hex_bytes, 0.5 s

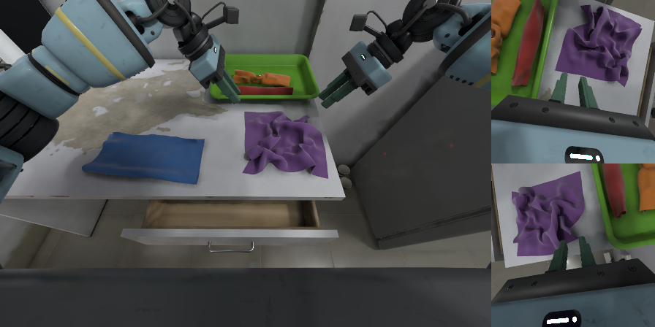R 207 290 384, -56 83 -1, 0 1 100, 23. L -28 280 389, 52 85 0, 1 -1 -100, 23. Base. Head 0 57. Camera 498, 0 84 54, 100 0 0

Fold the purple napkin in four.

7458748F0807826801CB08C16FA9457FC82D805CAF800800800800800
